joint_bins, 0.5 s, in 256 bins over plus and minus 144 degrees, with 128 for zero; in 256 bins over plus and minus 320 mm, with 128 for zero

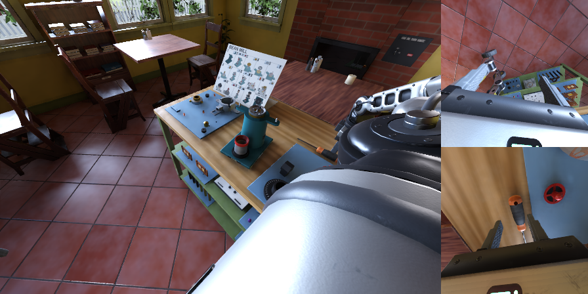R joints 66 106 -116 67 -64 44 -48, 110 -729 855, 0 -13 -99, 1 99 -13, 52. L joints 69 62 -68 124 -96 98 -61, 358 240 1005, 0 0 -100, 86 -50 0, 110. Torso joints 471. Base. Head -42 47. Camera 97 -53 1344, 51 -46 -73, -67 -74 0

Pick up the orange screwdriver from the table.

128 128 128 128 128 128 128 121 128 128 128 128 128 128 128 255 128 129 128 128 128 128
